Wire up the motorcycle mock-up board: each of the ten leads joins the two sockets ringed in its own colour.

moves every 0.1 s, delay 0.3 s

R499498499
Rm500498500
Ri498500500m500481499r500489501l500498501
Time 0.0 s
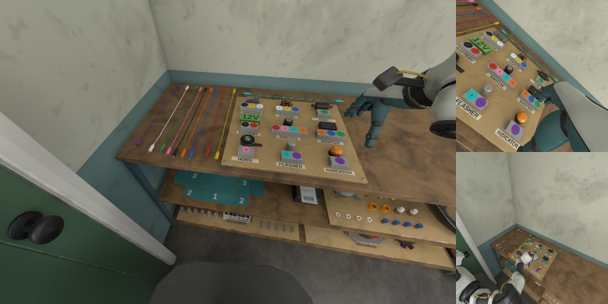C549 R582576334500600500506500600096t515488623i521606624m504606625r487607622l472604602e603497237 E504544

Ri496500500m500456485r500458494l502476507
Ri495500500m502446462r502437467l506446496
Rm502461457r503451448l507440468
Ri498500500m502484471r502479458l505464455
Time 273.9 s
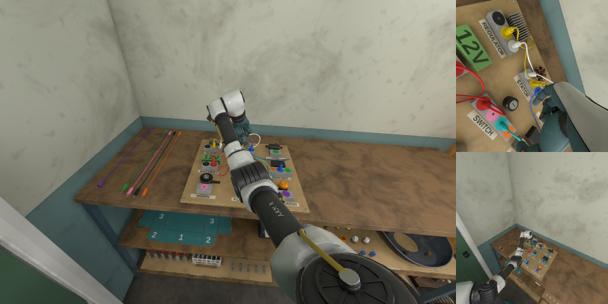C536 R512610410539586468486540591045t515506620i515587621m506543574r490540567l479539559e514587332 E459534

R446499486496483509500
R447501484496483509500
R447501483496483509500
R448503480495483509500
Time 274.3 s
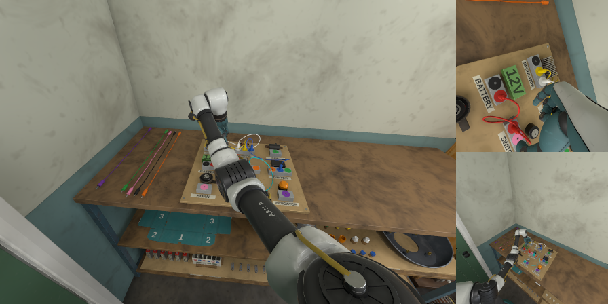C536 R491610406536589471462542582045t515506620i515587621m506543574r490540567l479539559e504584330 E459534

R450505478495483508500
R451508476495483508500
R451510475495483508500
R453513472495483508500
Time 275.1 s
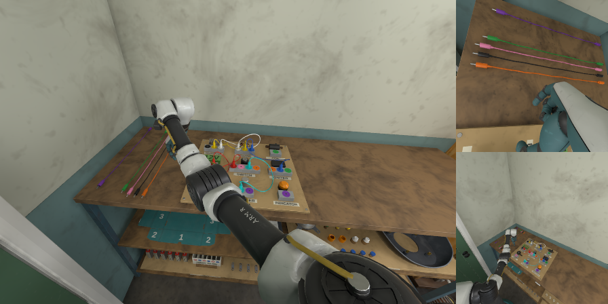C536 R448618387529592474419538545045t515506620i515587621m506543574r490540567l479539559e488584322 E459534

R464515464495482507500
R469514467496485507500
R475511471497487506500
R486505482498492503500
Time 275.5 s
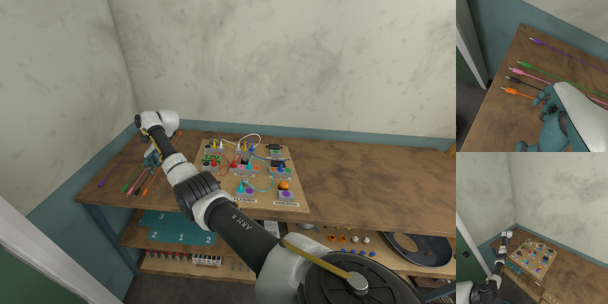C536 R431626374525593474407531519045t515506620i515587621m506543574r490540567l479539559e482586316 E459534

R496500493
hold
hold
hold
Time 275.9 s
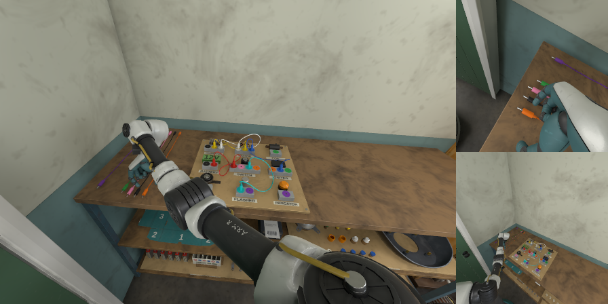C536 R424629366524594474404526506045t515506620i515587621m506543574r490540567l479539559e479587314 E459534

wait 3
R501506500500501500500
R502513500
R502517500500501500500
R501516499
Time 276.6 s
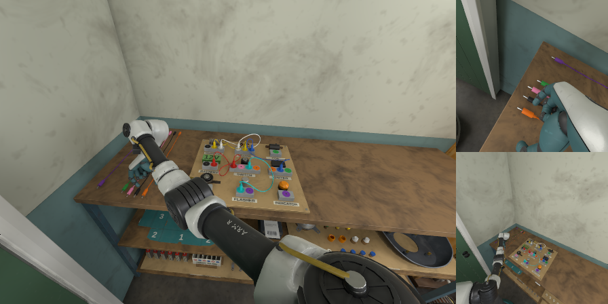C536 R424630366524594474404526506045t515506620i515587621m506543574r490540567l479539559e479587314 E459534

R500513498
R501508498
R505502498
R509499498
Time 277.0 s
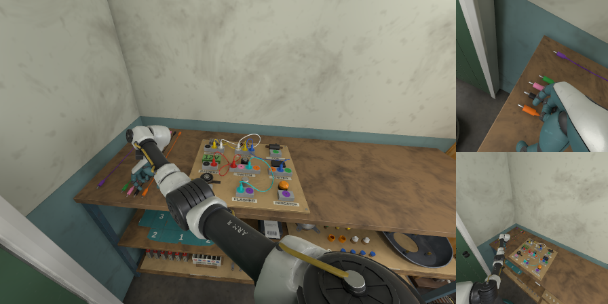C536 R425637367523594474404526507045t515506620i515587621m506543574r490540567l479539559e480588314 E459534

R512499497
R512499497
R511499497500500500500
R510497497
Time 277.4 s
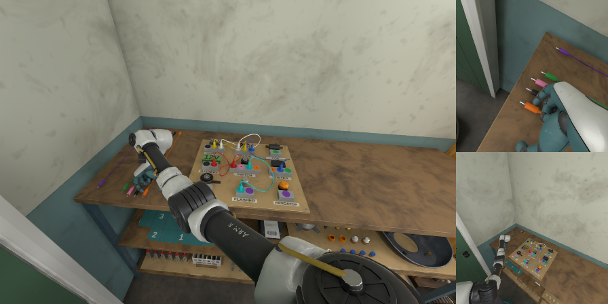C536 R427639367523594474404526508045t515506620i515587621m506543574r490540567l479539559e482593313 E459534

R505487498
R500478499
R498481499
hold
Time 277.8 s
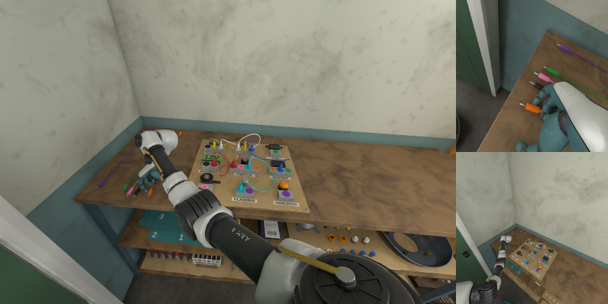C536 R432638366523594474404526508045t515506620i515588621m506543574r490540567l479539560e485597312 E459534

hold
hold
R499500499499500503500t501507494i501488486
R497502500498500505500t501513486
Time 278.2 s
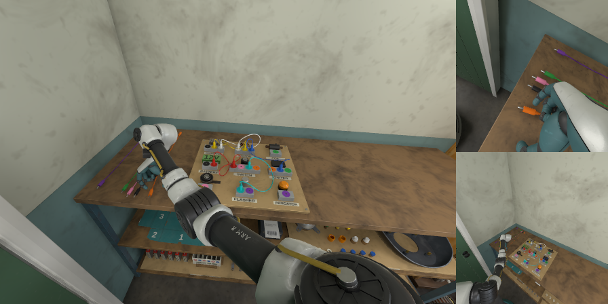C536 R431633366523594474404526508045t515506620i515587621m506543574r490540567l479539559e484595313 E459534

R496503500498500506500i501491490
R496503499497500506500t501508493i501492498
R496504499497501506500t501507498i501495500
R496503500498501506500t501504499i501495500
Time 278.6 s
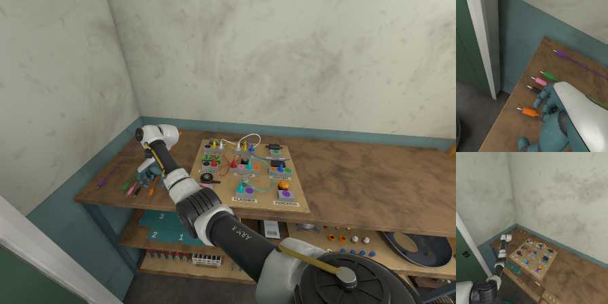C536 R430634367519594472403521507028t516516611i516575608m506543574r490540567l479539560e485595314 E459534

R496503500498500506500i500497500
R497504500497500506500i500497500
R496504500497500507500t500503500
R496503499498500507500t500504500
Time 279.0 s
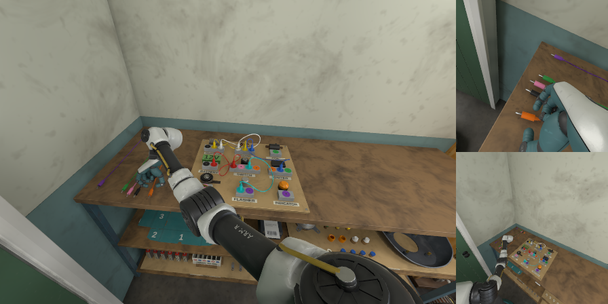C536 R428636367509594468401512507018t517523606i517568608m506543574r490540567l479539560e487596315 E459534

R496503499498500506500t500501500i501497499r500500499
R497504499498500505500t500504498i501494497m500500497r500500497l500500498
R498509499499500504500t500501499i500498499m500501500r500500499l501500500
R499514498t500501501i499503501m500500501r500500501l500500501
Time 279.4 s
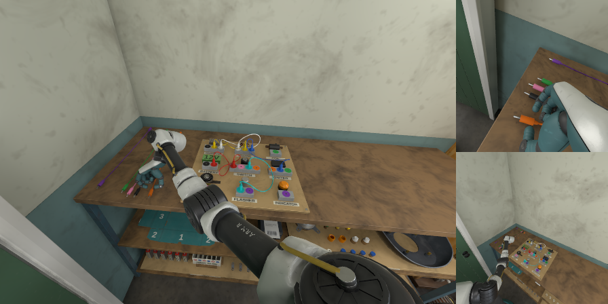C536 R426638367501593464400504506014t517526606i517567608m506543574r490540567l479539559e489596316 E459534

R500514498
R500509498
R500504498
hold
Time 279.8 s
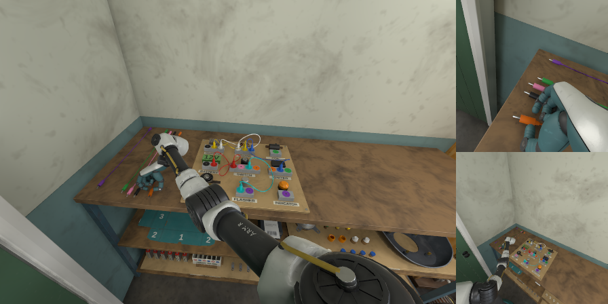C536 R425644367497593463400500506012t517528606i517566608m506543574r490540566l479539560e489595317 E459534

hold
Rt500505500i501495500
hold
Ri501495500
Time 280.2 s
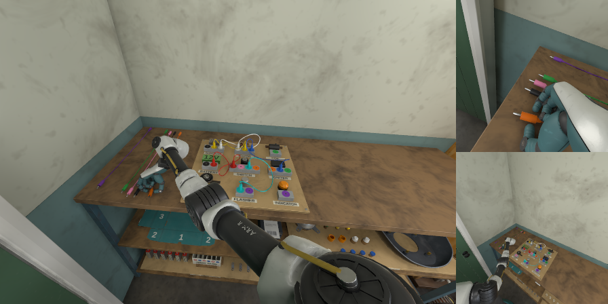C536 R425645368497593463400499506012t518528606i517567608m506543574r490540566l479539560e489595317 E459534

Ri500495500
Ri500495500
Rt499501500i500495500
Rt499503500i500495500
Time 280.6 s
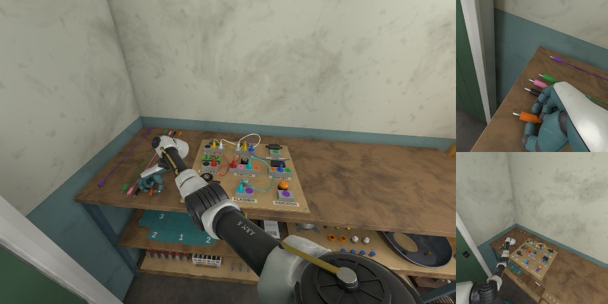C536 R425645368497593463400499506006t518532606i518562608m506543574r490540566l479539560e489595317 E459534

Rt499501499i500498499
Rt500506497i501494496m500500498r500500498l500500498
Rt501511494i502490493m500500497r500500497l501500497
R501500498t501512495i502489494m500500497r500500497
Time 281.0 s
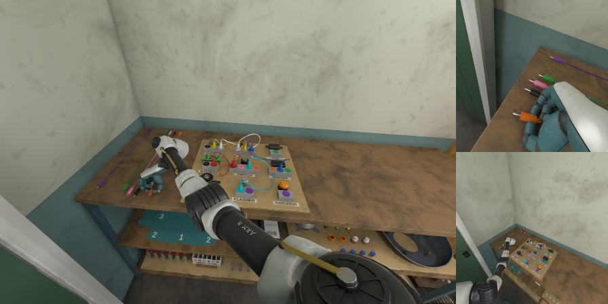C536 R424645368497593463400499506002t518533606i518558608m506543574r490540566l479539560e489595317 E459534

R501494498t501512495i502488495m500500497r500500497l501501497
R501487498t501512495m500500497r500500497
R500476498t501511495i502490495m500500497r500500497l500500498
R502469497500501500500t500507497i501494497m500500497r500500497l500500498
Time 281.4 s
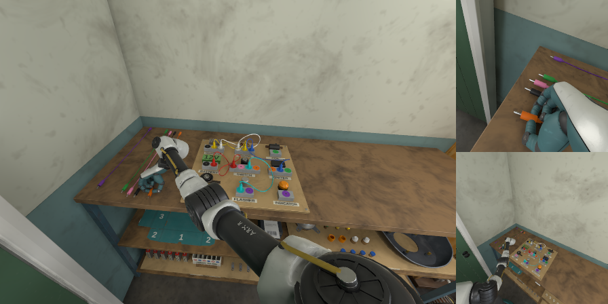C536 R425645367497593463400499506000t518535605i519556607m506543571r490540563l479540556e489595317 E459534

R510465497499502502500t500506497i501495497m500500497l500500498
R521466496499503504500i501494497m500500497r500501497l500501498
R529465493500504504500m500500497l500501498
R531464488501503504500t501508496i502492496m500501498
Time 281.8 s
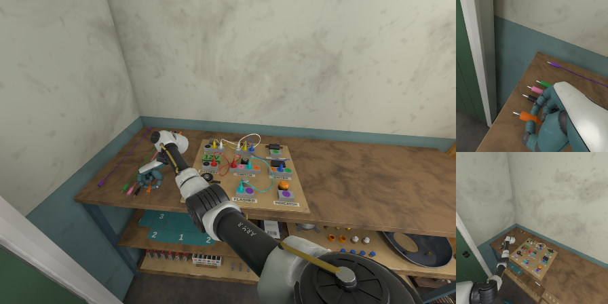C536 R425635367496593463400499507001t518534606i519557608m506543567r490540560l479540554e492598316 E459534

R533462484502502503500t501509495i502491495r499501499l500501499
R536461480503502502500t501511495i502490494m500501499l500501499
R537462476504502501500t501512494i502489493m500501499r500501499
R537463474506502500500t501513493i502488493r500502499
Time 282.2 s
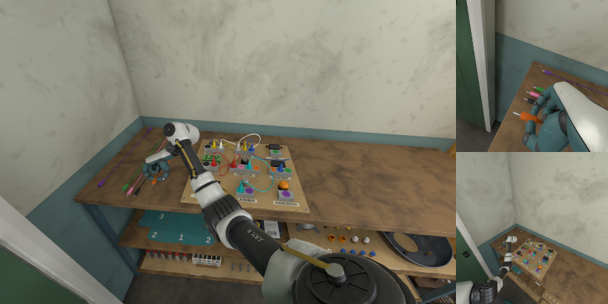C536 R439619363488593465401492513001t518534606i519557608m506544564r490541557l478541552e505608316 E459534

R537463472507502498500
R537465472507502497500
R539468474509504495500t503513493
R541471480511506493500
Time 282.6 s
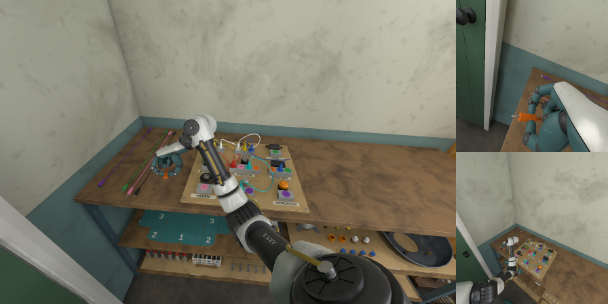C536 R453605355487595473402491515001t517535606i520556607m506545563r490542556l478542551e521613317 E459534

R538482499510509492500
R535493519510513492500
R531503535509515493500
R529508542509516493500t501509495i502492495
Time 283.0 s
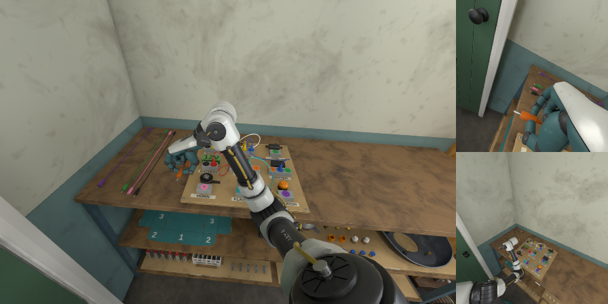C536 R472593347495599491403497524001t519535606i519556607m506545563r490543556l478542551e539608322 E459534

R529511543509516493500t500505498i501495498
R530512542509516493500t500507497i501494497
R533512540510516493500t501508496i501492496
R534511538511515492500t501510495i502491495
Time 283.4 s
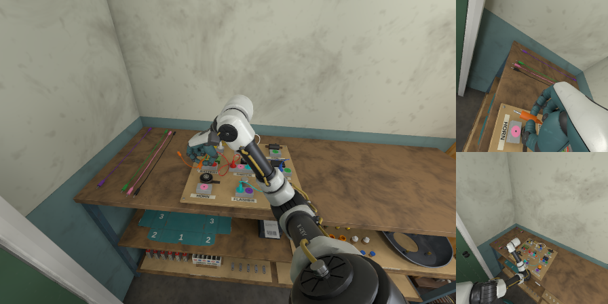C536 R483596362503600502409502542001t519535606i519556607m506545563r490543556l478542551e550605321 E459534

R535510535512515491500t501511494i502490494
R536511533512515491500t501513493i501488493
R537511530512514491500i501488492
R538510527512513490500t502515492i499487492
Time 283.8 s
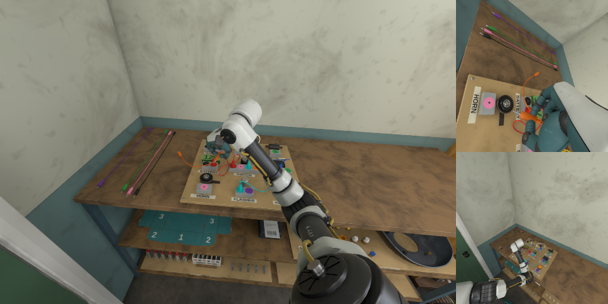C536 R498601380515598514422504562001t519535606i520557608m506545563r490543556l478542551e556604319 E459534

R540511524512513489500
R541512522512513489500
R541514520511512489500
R541516518511511488500
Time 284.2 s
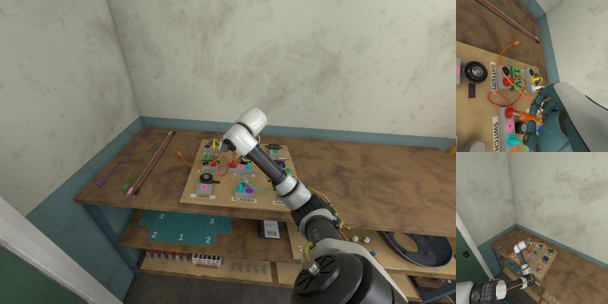C536 R515606393532591525436502577001t518535606i519556607m506545563r490543556l478542551e564604316 E459534

R541518515510511487500t502512494i502489494
R538519512509510489500t502513493i502488493
R523522506506506493500t502514493i503487493
R508524501t501513494i501488494
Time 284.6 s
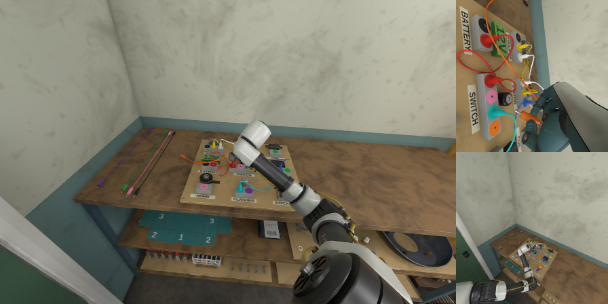C536 R536614403554578531452498588001t518535606i519556608m506545563r490543556l478542551e570605311 E459534

R500521499t502508496i499492496
R499514499t501506497i500494497
R499506499
hold
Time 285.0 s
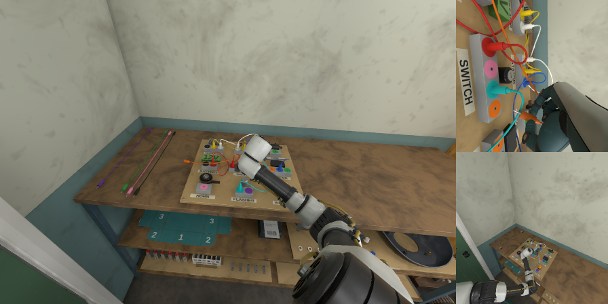C536 R542623405560573532457496590001t518535606i520556608m506545563r490543556l478542551e571609307 E459534

hold
hold
hold
R499498499
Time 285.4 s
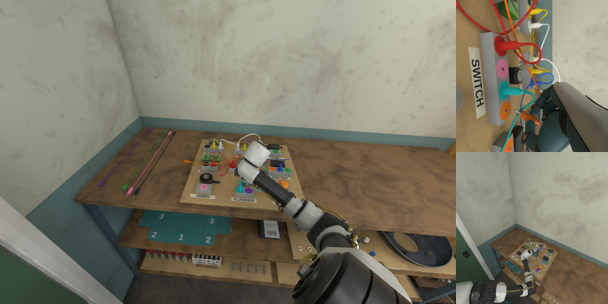C536 R542626405560573532457496590002t519534606i518556608m506545563r490543556l478542551e570610306 E459534

hold
R499498499
hold
R499498499
hold
R501500500
R505505502
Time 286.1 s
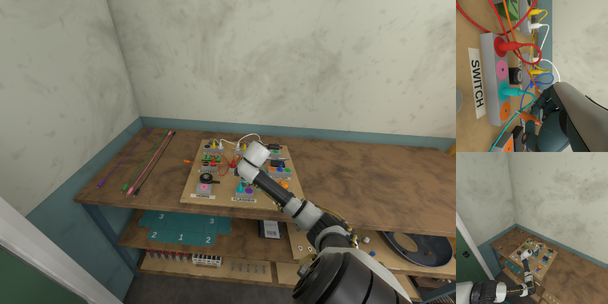C536 R542626405560573532457496590002t519534606i518556608m506545563r490543556l478542551e570610306 E459534

R506508502
R504508501
R500506499
hold
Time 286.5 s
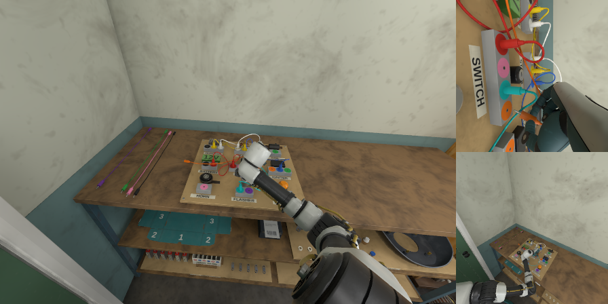C536 R544629406560573532457496590002t519534606i518556608m506545563r490543556l478542551e571610306 E459534

R498500497
R498499497
R498499496t501508497i501493496
R498498496t501509496i502492495
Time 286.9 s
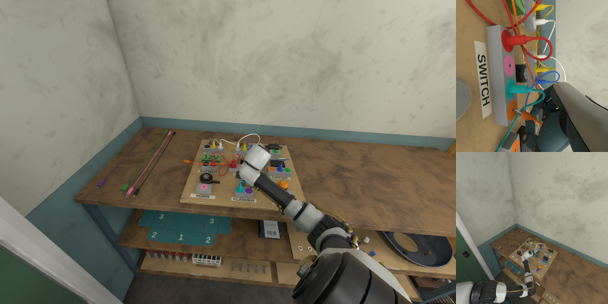C536 R543630406560573532457496590002t519534606i518556608m506545563r490543556l478542551e571611305 E459534

R498498496t501511495i502490494
R497499496t501512494i502489494
R497498496t501509496i502492496
R497498496t500506497i501494497
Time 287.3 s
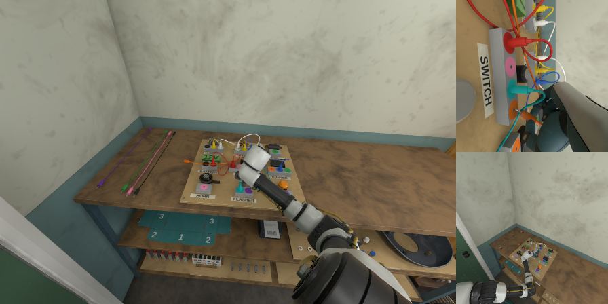C536 R543630404560573532457496590001t519535606i518556608m506545563r490543556l478542551e571611305 E459534

R498498496
R498499496t501507497i501493496
R497499496t501509496i502491495
R497499496t501510495i502490494
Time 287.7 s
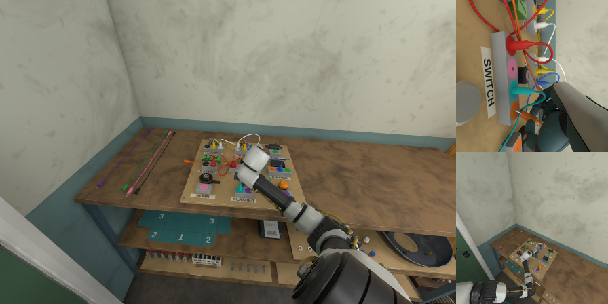C536 R542630403560573532457496590001t519535606i518557608m506545563r490543556l478542551e571612304 E459534

R496499496t501511494i502488493
R495500497t501512493i503487492
R493500498t500514493i503485491
R493500498
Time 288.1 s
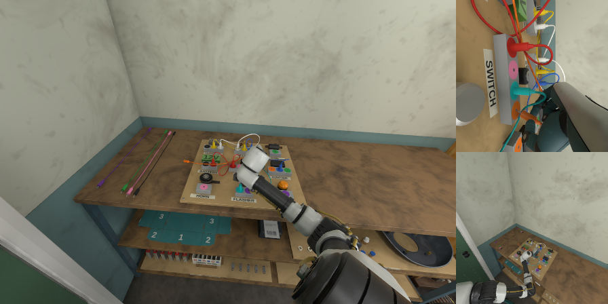C536 R541630402560573532457496590001t519535606i518557609m506545563r490543556l478542551e570612304 E459534

R493500498
R493500499t502514492
R494500499
hold
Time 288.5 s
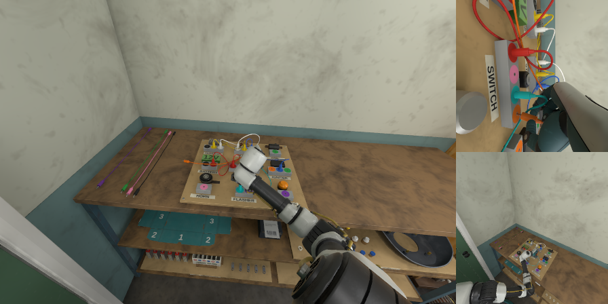C536 R539630402560573532457496590001t517536606i519557609m506545563r490543556l478542551e567615304 E459534

hold
R499500498
R499501498t504521487i505478484m500500501
R500504498t505527480i506473477
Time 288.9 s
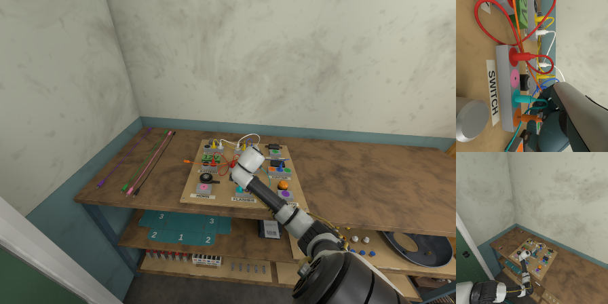C536 R538630402560573532457496590001t517536606i519557609m506545563r490543556l478542551e565616304 E459534

R500508498
R500511499m500500499
R500511499t505527479i507472476
R501513498499500500500
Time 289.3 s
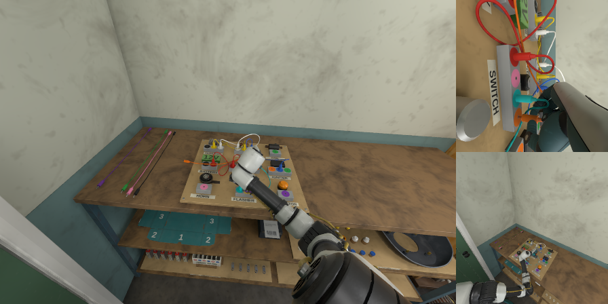C536 R538631402560573532457496590000t516536606i518558609m506545564r490543556l478542551e565616303 E459534

R502514498
R501513500
R499511501
R499512500
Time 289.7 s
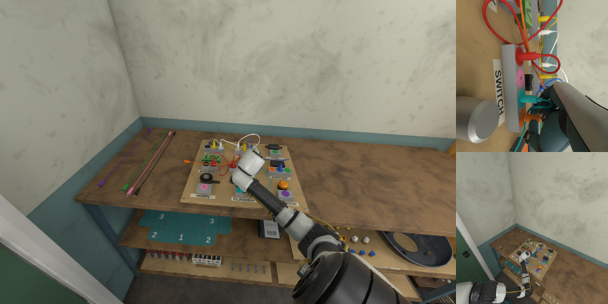C536 R538633403560573533457495590000t514538605i518559609m506545562r490543556l478542551e565617303 E459534

R499512498
R500512499
hold
hold
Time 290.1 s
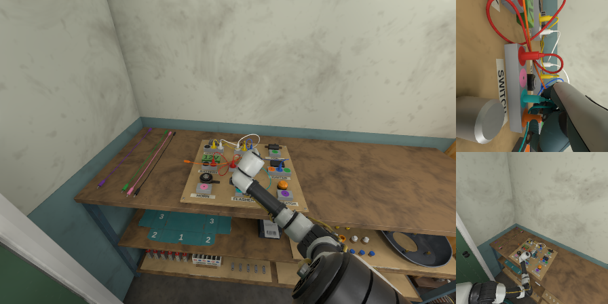C536 R538634403560573534456494590000t514538605i518559609m506545562r490543556l478542551e564618303 E459534

R499506500
R499501500
R499497500
R499494500
R499497500
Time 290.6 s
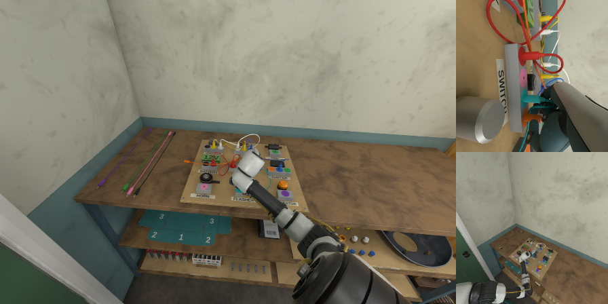C536 R538633402560573533457495590000t514538605i518559609m506545562r490543556l478542551e565617303 E459534

R499500500
R498501499
hold
R499501500
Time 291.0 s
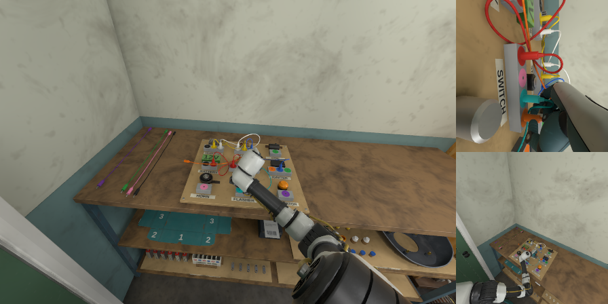C536 R538633402560573532457496590000t514538605i518559609m506545562r490543556l478542551e565617303 E459534

hold
Rt507526481i507472477
Rt506517489i505480485m500499503r500499502l500499501
R499500500t503500498i501499495m500498507r500499504l501499503
R498499499t502484501i499514498m500500508r500497507l501497506
R497497498t501481502i498518499m500501506r500498508l501498507
R495491497t500485501i497518501m500501505r500499507
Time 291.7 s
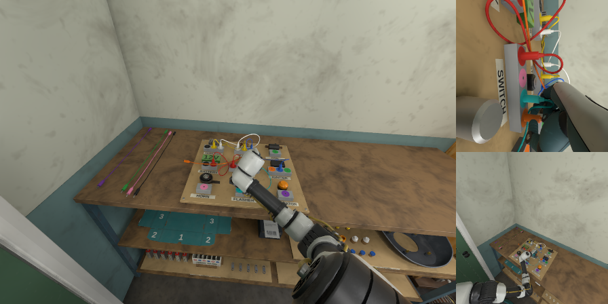C536 R538633402560573532457496590000t515537605i518559608m506544566r490542558l478541552e565617303 E459534

R493484496i498511500m500499504l500500502
R490475494i500501500l500500501
R488467493i501497500
R488460493r500500499
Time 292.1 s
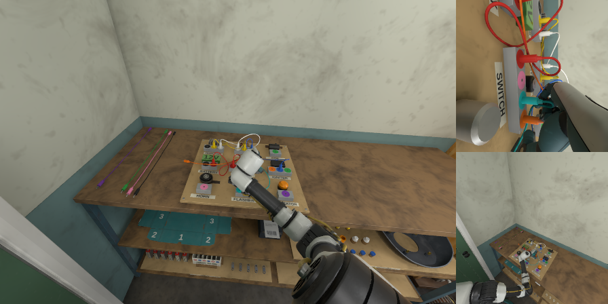C536 R536631401560573532457496590028t516519606i516579607m506544574r490540567l479539559e563617303 E459534

R490458494i500498500
R494458496
R496462497
R498476498
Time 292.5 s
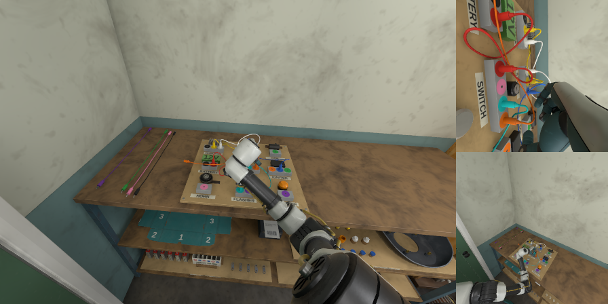C536 R531613399560573532457496590026t516519606i516576607m506543575r490540566l479539559e559616308 E459534

R499490498
hold
hold
hold
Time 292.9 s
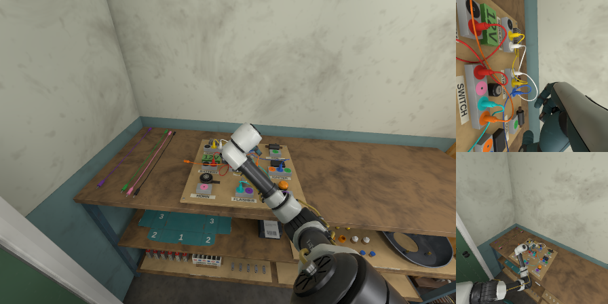C536 R531605398560573532457496590026t516519606i516576607m506543575r490540566l479539559e556613312 E459534

hold
R488501505500503507500t500504500i500495500
R476503512501507514500
R467504515501509518500i501495500
R465504515501509518500t501502500i501495500
R463503514501508517500
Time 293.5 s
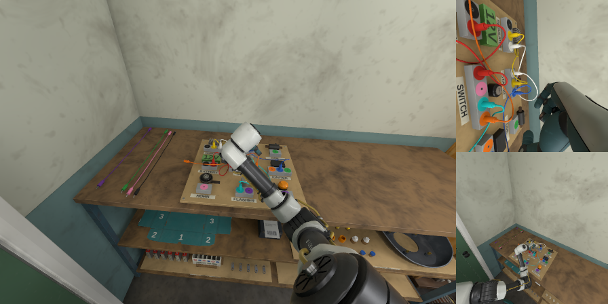C536 R527606400556577530460493591023t516520606i517573607m506543575r490540566l479539559e549615314 E459534

R462502513500508517500t500503500
R459500513500509517500t500503500
R456500513499510517500t500503500
R453500512499509517500t500502499i500496499m500500499
